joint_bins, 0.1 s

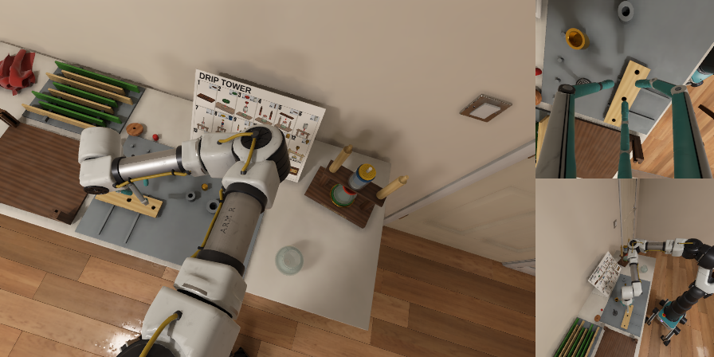R joints 66 66 -91 116 71 -74 -60, 474 -331 99, -1 0 -100, -39 92 1, 46, tips 0 -30 200, 26 15 200, -25 15 199. Torso joints 449. Base. Camera 44 -344 1001, 20 -33 -92, -69 -72 10

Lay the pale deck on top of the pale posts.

127 119 128 121 127 128 126 68 128 128 128 128 128 128 128 128 128 128 128 128 128
